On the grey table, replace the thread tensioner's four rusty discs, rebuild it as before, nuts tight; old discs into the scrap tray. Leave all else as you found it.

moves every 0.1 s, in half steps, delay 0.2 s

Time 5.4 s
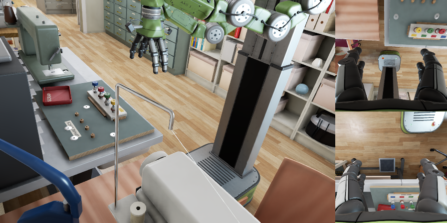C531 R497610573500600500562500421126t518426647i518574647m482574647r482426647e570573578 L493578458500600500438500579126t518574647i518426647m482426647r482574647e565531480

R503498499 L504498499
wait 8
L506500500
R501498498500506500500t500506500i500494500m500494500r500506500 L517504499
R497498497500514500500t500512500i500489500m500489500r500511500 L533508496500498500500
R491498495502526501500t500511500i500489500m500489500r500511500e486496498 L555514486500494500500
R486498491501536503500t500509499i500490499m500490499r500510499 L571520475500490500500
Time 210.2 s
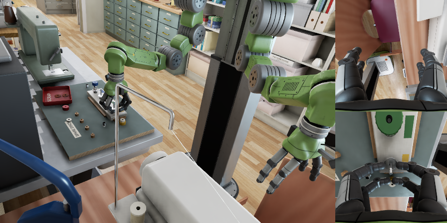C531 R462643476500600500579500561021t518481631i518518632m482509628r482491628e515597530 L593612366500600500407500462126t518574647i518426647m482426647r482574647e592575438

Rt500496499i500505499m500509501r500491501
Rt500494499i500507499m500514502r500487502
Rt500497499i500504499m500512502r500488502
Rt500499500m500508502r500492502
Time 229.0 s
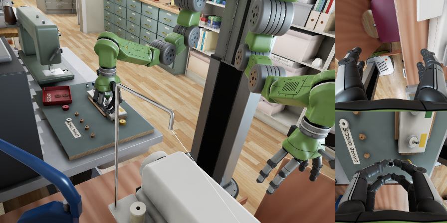C531 R458629461499600499580501560008t518488646i518512646m482506644r482494644e506587518 L593612365500600500407500462126t518574647i518426647m482426647r482574647e592574438

R516498556
R510506539
R507508525
R504504514
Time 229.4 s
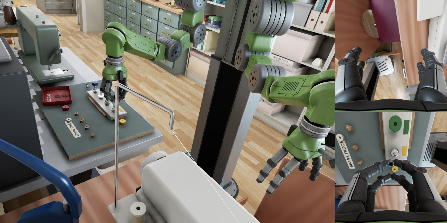C531 R462626474499600499580501560008t518488646i518512646m482506644r482494644e512586527 L593612366500600500407500462126t518574647i518426647m482426647r482574647e592574438

hold
hold
hold
hold
R501504503
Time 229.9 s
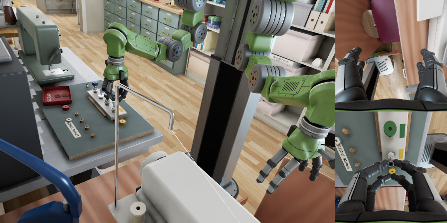C531 R462627476500600500580500560008t518488646i518512646m482506644r482494644e514587529 L593612365500600500407500462126t518574647i518426647m482426647r482574647e592574438

R501508503
R499510502
R499508502
R501508503
R501508503
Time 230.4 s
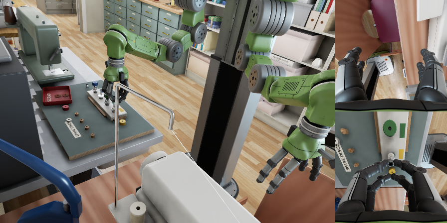C531 R462628476500600500580500560008t518488646i518512646m482506644r482494644e514588529 L593612366500600500407500462126t518574647i518426647m482426647r482574647e592574438

R499508502
R499510502
R501510503
R501508503
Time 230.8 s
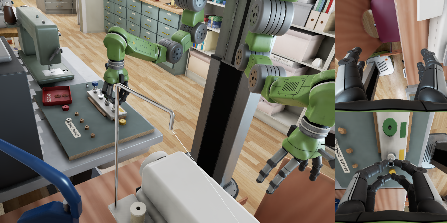C531 R462631476500600500580500560008t518488646i518512646m482506644r482494644e514589529 L593612366500600500407500462126t518574647i518426647m482426647r482574647e592574438

R501508503
R501508503
R499508502
R499510502
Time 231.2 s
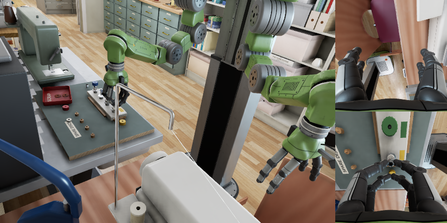C531 R462633476500600500580500560008t518488646i518512646m482506644r482494644e514590530 L593612366500600500407500462126t518574647i518426647m482426647r482574647e592574438

R501510503
R501508503
R501508503
R501508503
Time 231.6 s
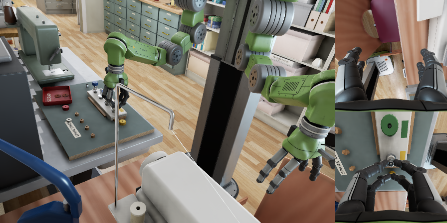C531 R462635476500600500580500560008t518488646i518512646m482506644r482494644e514591530 L593612365500600500407500462126t518574647i518426647m482426647r482574647e592574438

R499506502
R499502502
hold
hold
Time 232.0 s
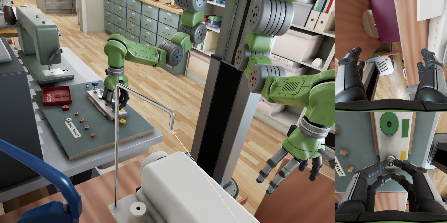C531 R462637476500600500580500560008t518488646i518512646m482506644r482494644e514592530 L593612366500600500407500462126t518574647i518426647m482426647r482574647e592574438

Rt500505498i500492497m500495498r500505498
Rt500501500i500499500m500499500r500501500
Rt500499500i500501500m500501500r500499500
Rt500498500i500501500m500502500r500498500
Rt500498500i500502500m500502500r500498500
Rt500497500i500503500m500503500r500497500
Rt500492500i500508500m500511501r500489501
Ri500508500m500513501r500488501
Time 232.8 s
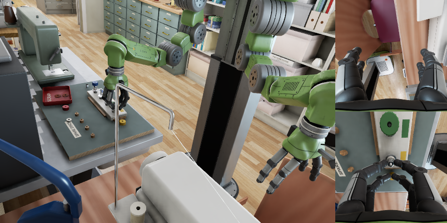C531 R462637476500600500580500560013t518485646i518514647m482508645r482492645e514592530 L593612366500600500407500462126t518574647i518426647m482426647r482574647e592574438

Rm500511501r500489501
Rm500506501
Rm500503501
Ri500501500r500498501
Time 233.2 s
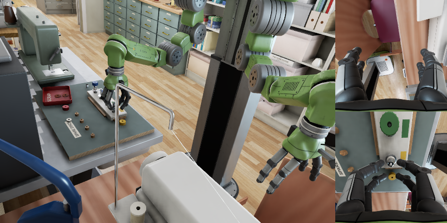C531 R462637476500600500580500560029t518477646i518522647m482521646r482480646e514592530 L593612366500600500407500462126t518574647i518426647m482426647r482574647e592574438

R501496503
R501490504498498499500m500501500
R499480504497498497500
R499470502495500496500
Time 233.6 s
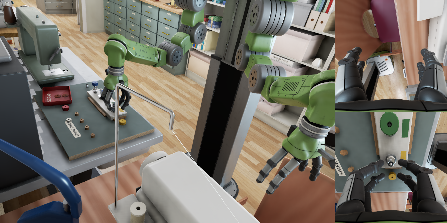C531 R463636476500600500580500560030t518477646i518523647m482522647r482477647e514592530 L593612365500600500407500462126t518574647i518426647m482426647r482574647e592574438

R508468494495500496500
R522476478493500496500
R531492462494500494500
R539512452494500494500
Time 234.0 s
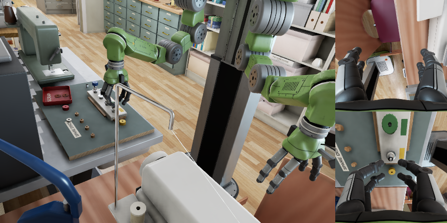C531 R464631474502600496579500561030t518477646i518523647m482523647r482477647e514590530 L593612366500600500407500462126t518574647i518426647m482426647r482574647e592574438

R538526453493500496500
R530532466493500496500
R519530481493500496500
R509524490
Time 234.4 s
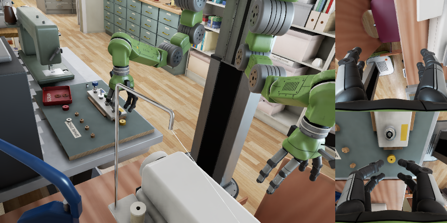C531 R472635463507599491579500561030t518477646i518523647m482523647r482477647e514593527 L593612365500600500407500462126t518574647i518426647m482426647r482574647e592574438

R505514497496500499500
R502504501
hold
hold
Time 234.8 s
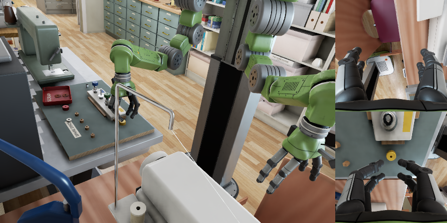C531 R474638462508599489579500561030t518477646i518523647m482523647r482477647e515596527 L593612366500600500407500462126t518574647i518426647m482426647r482574647e592574438

R499504502
R501512503
R501522504
R499528504
R499528502
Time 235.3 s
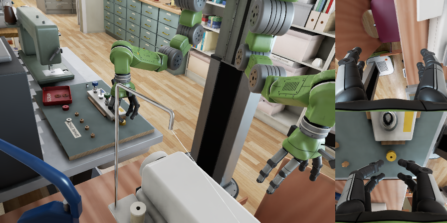C531 R474640462508599489579500561030t518477646i518523647m482523647r482477647e515596527 L593612365500600500407500462126t518574647i518426647m482426647r482574647e592574438

R501524503
R501516503
R499510502
R499504502
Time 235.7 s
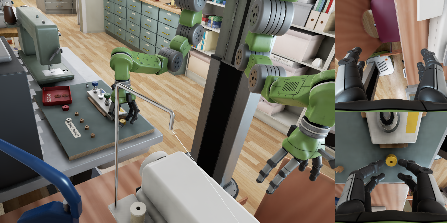C531 R474647462508599489579500561030t518477646i518523647m482523647r482477647e516599528 L593612365500600500407500462126t518574647i518426647m482426647r482574647e592574438

hold
hold
Rt500505500i500495500m500495500r500506500
hold
Rt500505500i500495500m500495500r500506500
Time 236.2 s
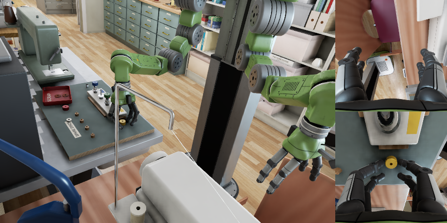C531 R474647462508599489579500561030t518477646i518523647m482523647r482477647e516599528 L593612365500600500407500462126t518574647i518426647m482426647r482574647e592574438

Rt500507497i500488496m500489496r500512496
Rt500522489i500467483m500469484r500531483
Rt500532481i500454469m500458471r500542470
Rt500528485i500459475m500472482r500527481
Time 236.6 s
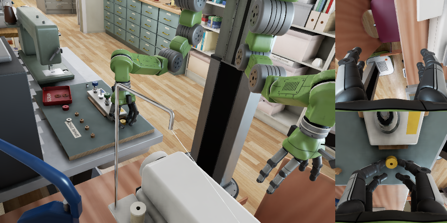C531 R474647462508599489579500561022t518482646i518520647m482516646r482485646e516599528 L593612366500600500407500462126t518574647i518426647m482426647r482574647e592574438

R501494503t500526487i500462479m500476486r500524486
R501490503t501525488i500463480m500478488r500522488
R501486503t501524489i500464482m500479489r500521489
R501476503500492500500t500522490i500466483m500481489r500520489
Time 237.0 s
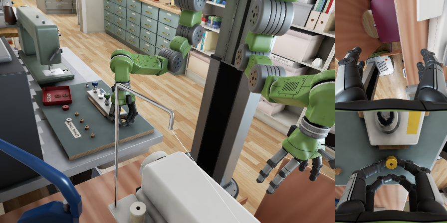C531 R474647462508599489579500561019t518484645i518518646m482505641r482496641e516599528 L593612365500600500407500462126t518574647i518426647m482426647r482574647e592574438

R501464504500478500500t500521491i500468485m500483491r500517490
R501452511500456500500t500518492i500472487m500486493r500514492
R498440520500430500500t500516493i500475489m500489494r500511494
R492434531501414498500t500515495i500477491m500491496r500509496
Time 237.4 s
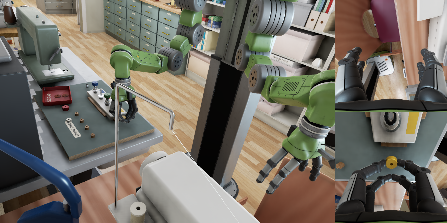C531 R474642462509599489574501567019t518483646i518518646m482506642r482495642e515597528 L593612365500600500407500462126t518574647i518426647m482426647r482574647e592574438

R482440543501408498500t500514495i500479491m500492496r500508496
R473454550500406500500t500513495i500480492m500493497r500507497
R470470553500404500500t500512496i500482494m500495498r500505498
R471486552502406501500t500510496i500485495m500498499r500502499e492476504
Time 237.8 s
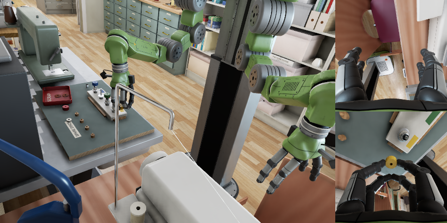C531 R472629468514599496524500597020t519483646i518518646m482506642r482495642e513585527 L593612365500600500407500462126t518574647i518426647m482426647r482574647e592574438

R471500545501406503500t500509497i500487496m500499500r500501500e493498502
R476504534500420500500t500507498i500490497m500502501r500498501e495498503
R484504524500446500500t500506498i501491497m500503501r500498501
R491504514500470500500t500505498i501492497m500504501r500497501
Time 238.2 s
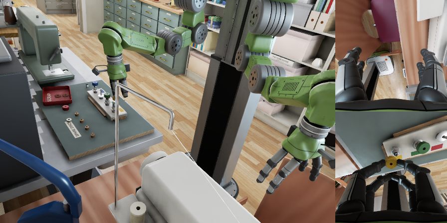C531 R465626480512599507448500586020t519482646i518519647m482507643r482494643e511578529 L593612366500600500407500462126t518574647i518426647m482426647r482574647e592574438

Rt500504498i501494498m500504501r500496501
Ri501494498r500496501
Rt500507498i501490497m500498500r500501500
Rt500511496i501484495m500492497r500508497
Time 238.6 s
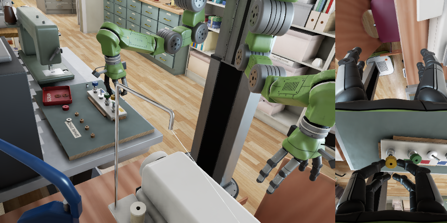C531 R463626482511599509433500574021t519482647i518519647m482511644r482491644e511577529 L593612366500600500407500462126t518574647i518426647m482426647r482574647e592574438

R499502502t500518493i501476489m500483492r500517492
R499506502t500517493i501476490m500486493r500514493
R501508503t500513495i501480493m500493497r500507497
R501508503t500510496i501485495m500498499r500503499
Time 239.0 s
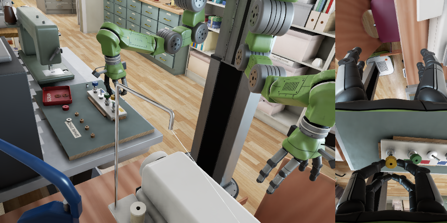C531 R463627482511599509433500574020t519483646i518518646m482506642r482494643e511578529 L593612366500600500407500462126t518574647i518426647m482426647r482574647e592574438

R501508503t500508497i501488496m500501500r500499500
R501508503t500506498i501491497m500503501r500497501
R501508503t500505498i501492497m500504501r500496501
R499508502t500506498i501491497m500502501r500498501
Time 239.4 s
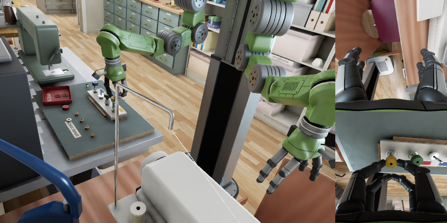C531 R463629482511599509433500574020t519482646i518519647m482507643r482494643e511579529 L593612366500600500407500462126t518574647i518426647m482426647r482574647e592574438

R499506502t500508497i501489496m500499500r500501500
R501506503t500511496i501485495m500494498r500506498
R501506503t500512496i501484494m500493497r500507497
Rt500511496i501484494m500495498r500505498
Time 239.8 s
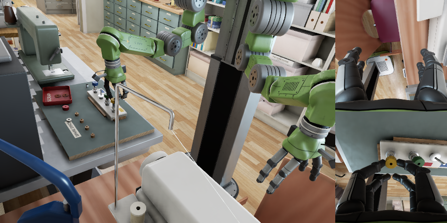C531 R463630482511599509433500574021t519482646i518519647m482510644r482491644e511580529 L593612366500600500407500462126t518574647i518426647m482426647r482574647e592574438

R499500504499498502500t500509496i501487495m500498499r500502499
Rt500508497i502489496m500501500r500499500
R499500502500500500500t500507498i502491497m500502501
Rt500510497i502488496m500499500r500501499
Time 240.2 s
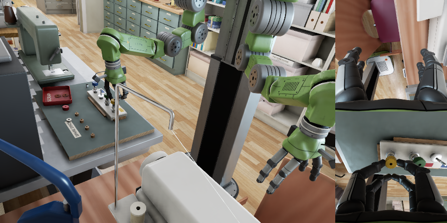C531 R463631482510599509433500574020t519482646i518518646m482507643r482494643e512581529 L593612365500600500407500462126t518574647i518426647m482426647r482574647e592574438

Rt500512496i502484495m500495498r500505498
R501500503500502500500i502485495
R501500503500506500500t500511496i502486495m500497499r500503499
R501500503500514500500t500509497i502488496m500499500r500501500
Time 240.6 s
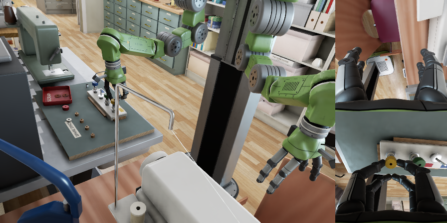C531 R463631482510599509433500574020t519482647i518518646m482508643r482494643e512581529 L593612366500600500407500462126t518574647i518426647m482426647r482574647e592574438

R502500501500528500500t500507498i502490497m500501501r500498501
R503500499500548500500t500506498i502492497m500502501r500497501
R504500495500568500500t500506498i502494498m500503501r500496501
R502500492500584500500t500505498i502495498m500505501r500496501e501510504 Le500502500
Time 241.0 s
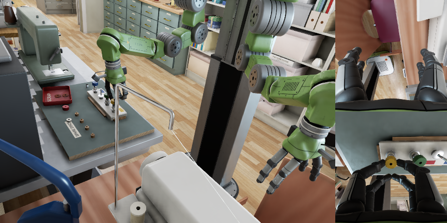C531 R463631482511599508442500581021t518482647i518518647m482508643r482494643e512582529 L593612365500600500407500462126t518574647i518426647m482426647r482574647e592574438

R501500490500598500500i502495498m500504501e504508508
R499500489500606500500t500507497i502491497m500499499r500501499e504512508
R497500489498608499500t500511496i502486495m500492497r500507497
R495500490498610499500t500516493i502478491m500485493r500514493
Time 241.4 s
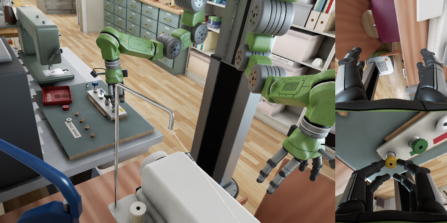C531 R464631479514599500499500600021t518482647i518519647m482512645r482489644e512584530 L593612365500600500407500462126t518574647i518426647m482426647r482574647e592575438

R492500491500610500500t500518492i502474489m500484492r500516492
R489500494500608500500t500518493i502475490m500488495r500512495
R489500496500608500500t500516494i502477491m500490496r500510496
R488500498500610500500t500515494i502479491m500491496r500509496
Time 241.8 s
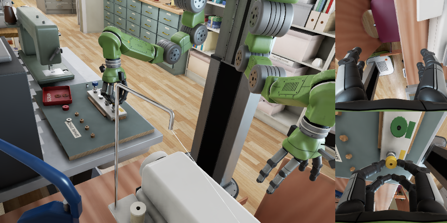C531 R462631476509599490573500569020t518483646i518518646m482506642r482495642e513591531 L593612366500600500407500462126t518574647i518426647m482426647r482574647e592575438

R487500502500610500500t500513495i502481493m500494497r500506497
R486500504498608499500t500511496i502485495m500497499r500503499
R487500506498608499500t501509497i502487496m500499500r500501500
R489500509500608500500t501508497i502489496m500501500r500499500
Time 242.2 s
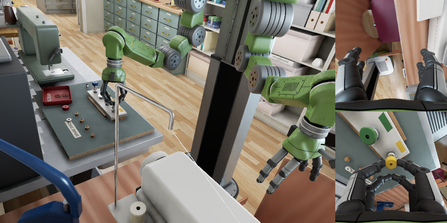C531 R459631475498599486600501493020t518483646i518518646m482506643r482495642e513599532 L593612365500600500407500462126t518574647i518426647m482426647r482574647e592575438

R490500511500608500500t500507498i502490497m500501500r500498501
R491500514500608500500t500506498i502492498m500502501r500497501
R493500515498608499500i502491498r500498501
R497500516498608499500t500507498i502491498
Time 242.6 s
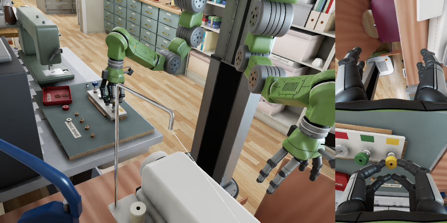C531 R456631477489599491563500422021t518482646i518519647m482508643r482493643e514603531 L593612366500600500407500462126t518574647i518426647m482426647r482574647e592575438

R499500516500608500500i502491497
R501500515500608500500t500506498i502492497m500501500
R506500514500608500500t500505499i502493498m500503501r500498501
R508500515500608500500t500504499i502495499m500504501r500497502
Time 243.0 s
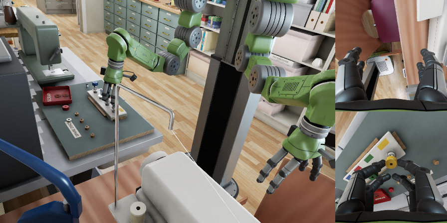C531 R455631480486599502486500401021t518482647i518519647m482509644r482491644e513603529 L593612366500600500407500462126t518574647i518426647m482426647r482574647e592575438

R508500513498608499500i502495499m500502501r500497501
R511500510498608499500i502495498m500502500
R514500509500608500500i501496499m500502500r500498500
R513500506500598500500i501496499
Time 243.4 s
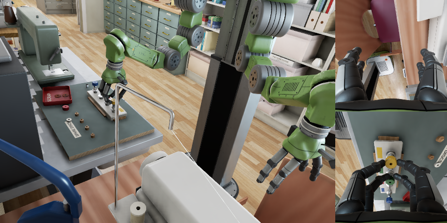C531 R457632483492599511418500443022t518482647i518519647m482512645r482489645e512596528 L593612365500600500407500462126t518574647i518426647m482426647r482574647e592575438

R510500503500582500500t501507497i501493498m500498499r500502499
R508500502500556500500t501509497i501488497m500493498r500506498
R504500501499524502500t500511496i501486495m500491497r500509497
R499500502t500512495i501483494m500491496r500509496
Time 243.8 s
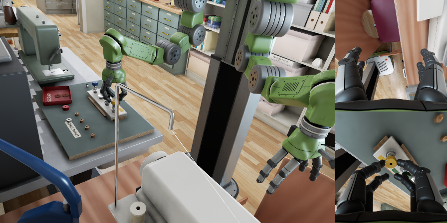C531 R460632484503599514401500517021t518482647i518519647m482513645r482489645e511589528 L593612365500600500407500462126t518574647i518426647m482426647r482574647e592575438

R499500502500500500500t500511496i501486495m500496498r500504498
Rt500508497i501490496m500501500r500499500
Rt500507497i501492497m500503501r500497501
R499500502500498500500t500504499i501496499m500501501r500499501
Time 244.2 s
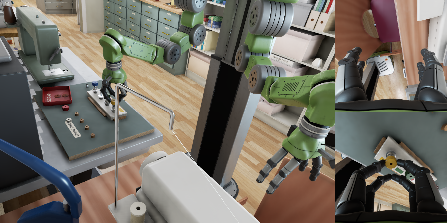C531 R461632484503599514403500523020t518482647i518518647m482507643r482494643e512589528 L593612366500600500407500462126t518574647i518426647m482426647r482574647e592575438

R499500502500496500500t500501500i500499500m500499500r500501500
R497498503500486500500t500499500i500501500m500499499r500501499
R497498503500472500500t500499500i500501500m500501499r500499499
R493498502500452500500t500498500i500502500m500502500r500498500
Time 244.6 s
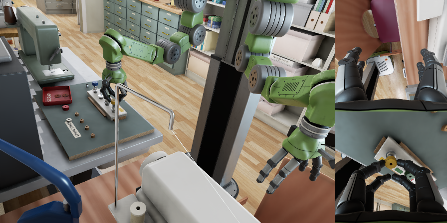C531 R461632484503599514402500520022t518481647i518519647m482508643r482493643e512589528 L593612366500600500407500462126t518574647i518426647m482426647r482574647e592575438

R491496501500432500500t500498500i500503500m500503500r500497500
R489494501500414500500t500496500i500504500m500504501r500496501e510494507
R488494498500398500500i500502500m500504501r500496501e513490511 Le500502500
R489496494500390500500t500500499m500508502r500491502
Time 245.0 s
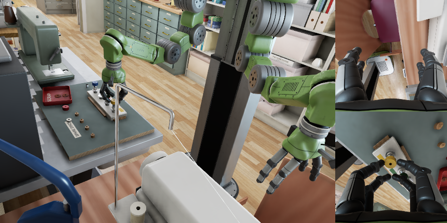C531 R459631483498599514401500486027t518478647i518521647m482510643r482491643e512589528 L593612365500600500407500462126t518574647i518426647m482426647r482574647e592575438

R490498493500388500500m500508503r500491503
R492498491500388500500t500501500m500508503r500492503
R495498490498388499500r500495501
R497500489498386499500r500497500
